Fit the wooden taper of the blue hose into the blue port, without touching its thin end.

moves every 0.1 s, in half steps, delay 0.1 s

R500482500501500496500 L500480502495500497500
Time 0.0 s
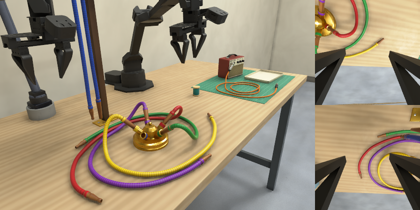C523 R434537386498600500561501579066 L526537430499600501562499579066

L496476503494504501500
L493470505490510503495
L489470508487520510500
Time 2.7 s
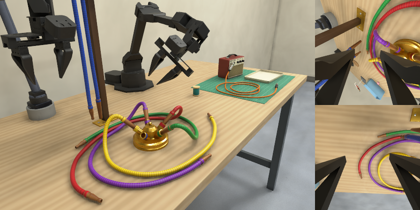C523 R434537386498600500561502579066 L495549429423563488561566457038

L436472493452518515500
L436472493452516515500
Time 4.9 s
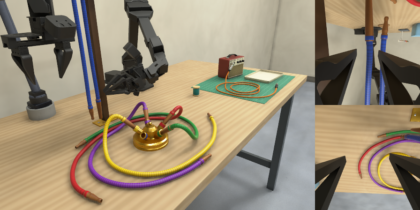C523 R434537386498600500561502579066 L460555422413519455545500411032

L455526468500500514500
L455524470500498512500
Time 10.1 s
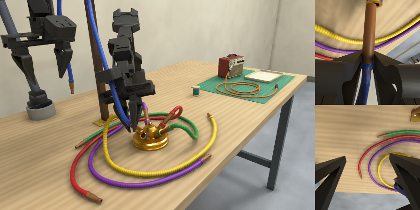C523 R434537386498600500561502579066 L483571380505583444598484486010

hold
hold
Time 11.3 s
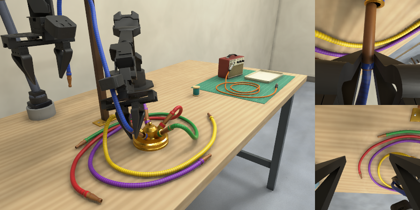C523 R434537386498600500561502579066 L484575378505583444598485487010

L521460503492498499500
L529468506496496499500
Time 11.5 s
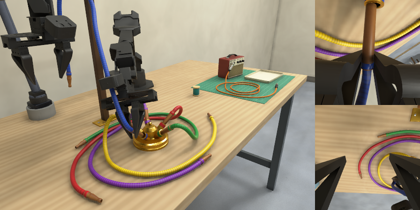C523 R434537386498600500561502579066 L484575378505582443598485487010

L536476509
L538482513498494498500
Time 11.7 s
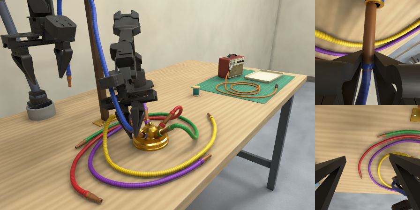C523 R434537386498600500561502579066 L484574379505582443598485486010

L540482512
L540484512
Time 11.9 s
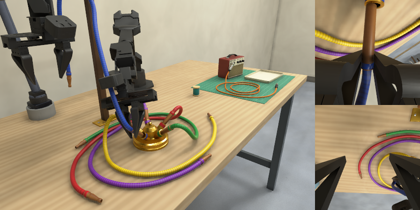C523 R434537386498600500561502579066 L484574379505582443598485486010

hold
hold
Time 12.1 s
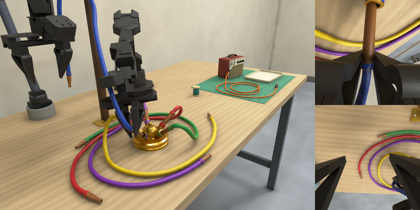C523 R434537386498600500561502579066 L484574379505581442598484486010

L529484502500496500500
L519480493
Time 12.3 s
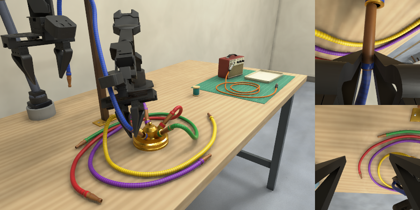C523 R434537386498600500561502579066 L484574379505581442598484486010

L517468491498496498500
L517458493494498499500
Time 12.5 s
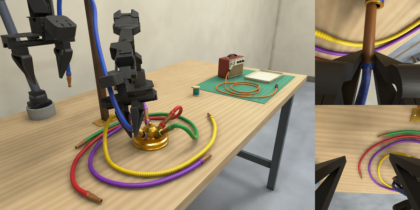C523 R434537386498600500561502579066 L484574379505582443598485486010

L512456496492498499500
L510460497
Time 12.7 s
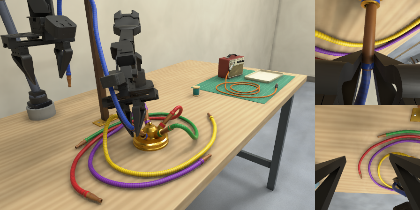C523 R434537386498600500561502579066 L485574379505582443598485487010

L516468502
L523476505496496501500
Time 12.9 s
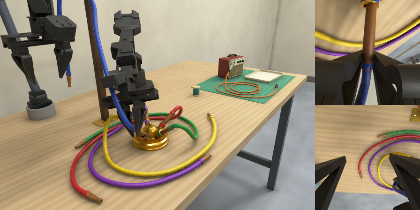C523 R434537386498600500561502579066 L485574379505582443598485487010

L528482510
L532486512500494500500
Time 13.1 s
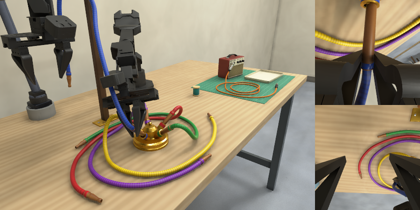C523 R434537386498600500561502579066 L485574379505582443598484486010

L534488513
hold
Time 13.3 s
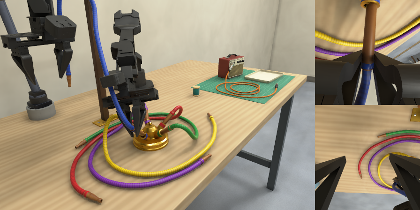C523 R434537386498600500561502579066 L485574379505582442598484486010

hold
L516488500500494500500
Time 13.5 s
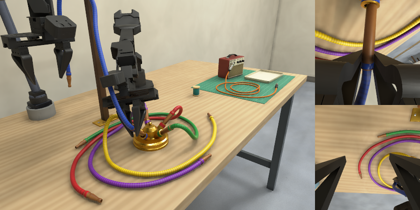C523 R434537386498600500561501579066 L485574379505582442598484486010

L503486490500496500500
L503474490498496500500
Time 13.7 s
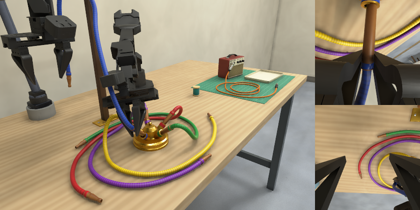C523 R434537386498600500561501579066 L485574379505582442598484486010

L505462491494500499500
L505458495
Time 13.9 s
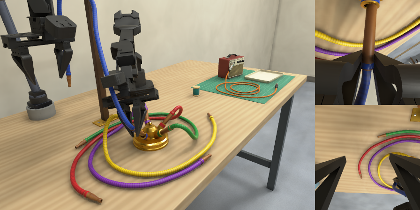C523 R434537386498600500561501579066 L485574379505582444598485487010

L508462497492500499500
L514468500494498501500
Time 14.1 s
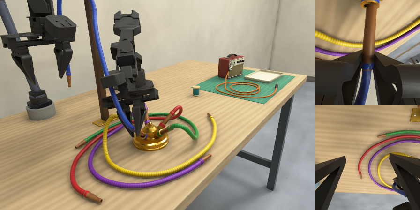C523 R434537386498600500561501579066 L485574379505582444598485487010

L521476503496496501500
L527482508498494500500
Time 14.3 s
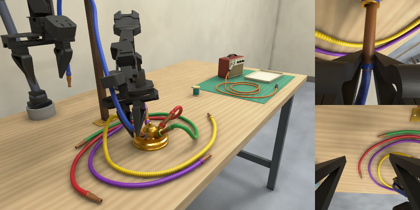C523 R434537386498600500561501579066 L485574379505582444598485487010

L532486512
L534488511
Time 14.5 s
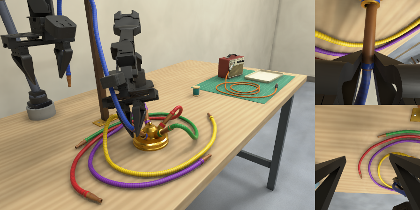C523 R434537386498600500561501579066 L485574379505582443598485486010

hold
hold
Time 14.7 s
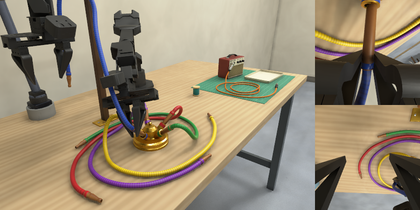C523 R434537386498600500561501579066 L485574379505582443598485486010

L516488498504494499500
L502488486506494501500
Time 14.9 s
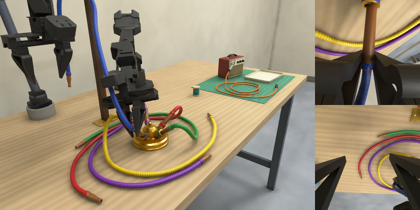C523 R434537386498600500561501579066 L485574379505582443598484486010

L497488480
L493482481
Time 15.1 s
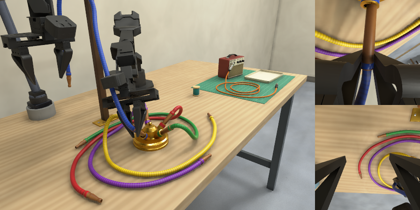C523 R434537386498600500561501579066 L485574378506584446598486488010

L496464488494500499500
L503452493490500497500
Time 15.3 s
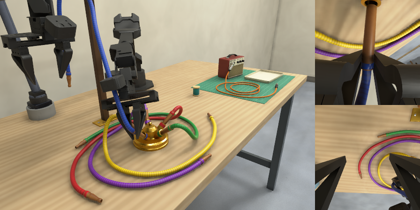C523 R434537386498600500561501579066 L485575377506585447598486488010

L508452497
L508450497
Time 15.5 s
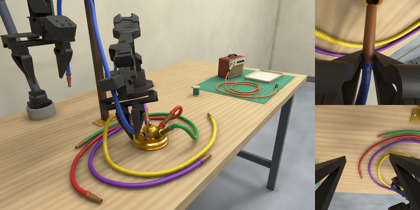C523 R434537386498600500561501579066 L484575377506584447598486488010

hold
hold
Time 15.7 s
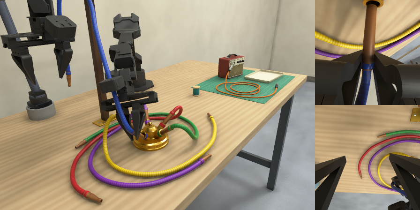C523 R434537386498600500561501579066 L484575378506584447598486488010

L508442497
L506438497490500499500
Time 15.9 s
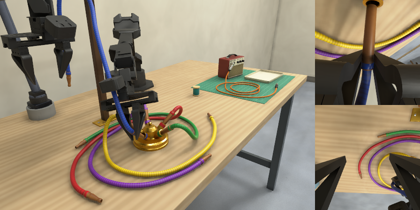C523 R434537386498600500561501579066 L484575378506584447598485488010

L506438501
L507438503
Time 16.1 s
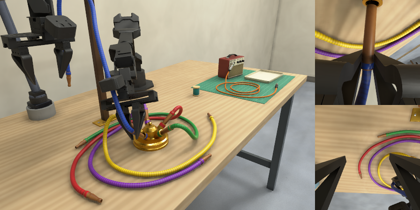C523 R434537386498600500561501579066 L484575378506584447598485487010

hold
hold
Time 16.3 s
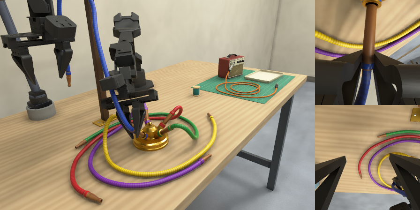C523 R434537386498600500561501579066 L484574378506585447598486487010

L508444497
L510448497
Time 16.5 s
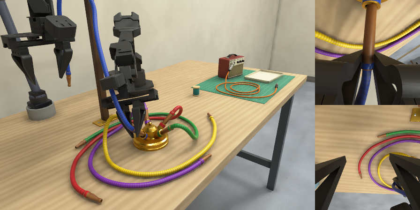C523 R434537386498600500561501579066 L485574379506585447598486487010

L516456500490498499500
L525466504494496499500
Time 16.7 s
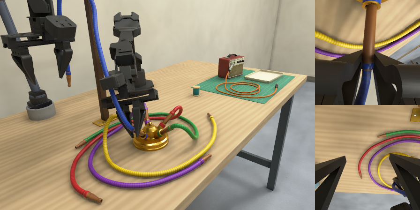C523 R434537386498600500561501579066 L485574379505584447598486487010

L529472508
L534478509498494498500
